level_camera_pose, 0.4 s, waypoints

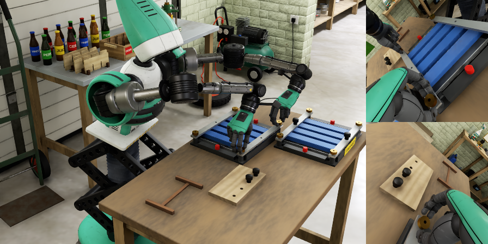R 214 877 1513, 0 100 0, -59 0 -80, 30, tips 15 25 124, 24 69 125, 6 69 125, -10 41 62, -22 40 56. L 394 877 1732, 0 100 0, 79 0 61, 29, tips 16 -25 124, 24 -69 125, 6 -69 125, -10 -41 61, -21 -39 55. Base. Camera 940, 0 45 89, 100 0 0
R554719628500600500441500420030t500500500i500500500m500500500r500500500l500500500 L599719683500600500579500561029t500500500i500500500m500500500r500500500l500500500 B500500500

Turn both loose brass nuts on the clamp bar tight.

R554719628500600500450500414029i500499500m500499500r500500503l501500503 L598719683500600500572500569029t499501501r500502504l500500504
